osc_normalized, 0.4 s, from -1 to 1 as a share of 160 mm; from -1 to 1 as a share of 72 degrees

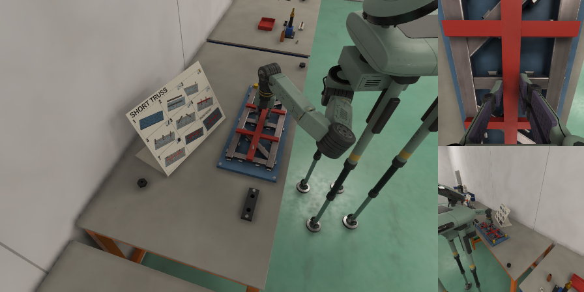R 541 19 58, 0 0 -100, -94 34 0, 28. Base. Camera 763 917 919, -2 -65 -76, -100 3 0

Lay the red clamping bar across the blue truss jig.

[0.001, -0.001, -0.009, -0.002, 0.001, 0.007, 0.29, 0.000, 0.000, 0.000]
